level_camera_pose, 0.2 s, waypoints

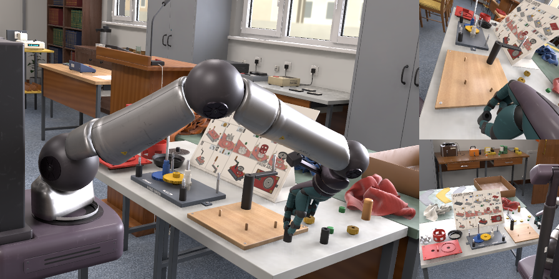R 219 448 1088, -26 97 -4, -15 0 99, 6, tips 14 29 124, 17 57 125, 7 44 67, -9 40 60, -21 40 54. Base. Camera 489, 2 23 97, 100 -8 0
R555612522474597496485500599006t500500500i500500500m500500500r500500500l500500500 B500500500

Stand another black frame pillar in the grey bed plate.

R546607533474597496485500599000t503516495i501486494m500500498r500501498l500500498
